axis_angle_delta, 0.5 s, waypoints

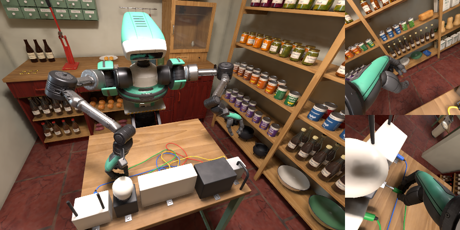R 545 -179 48, 3 34 -94, -9 -94 -34, 7, tips 16 35 124, 24 58 125, 6 56 125, -10 42 56, -22 42 51. L 482 409 108, 31 16 -94, -6 -98 -19, 23, tips 15 -27 125, 24 -66 126, 6 -66 125, -10 -40 66, -21 -39 59. Base. Camera 980 -131 658, -77 28 -58, 30 95 5

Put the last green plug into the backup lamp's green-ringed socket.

right position: 1.8 -0.1 0.1; rotation: -0.11 -0.31 0.94 2.8; gripper: 0.0; thumb: 0.1 1.4 -0.4; index: -0.1 -0.6 -0.2; middle: 0.0 -0.6 -0.3; ring: 0.0 0.0 0.0; little: 0.1 -0.1 0.1
left position: 0.0 0.0 0.0; rotation: -0.27 0.89 -0.37 0.2; gripper: 2.4; thumb: 0.0 0.0 0.0; index: 0.0 0.0 0.0; middle: 0.0 0.0 0.0; little: 0.1 0.0 0.0
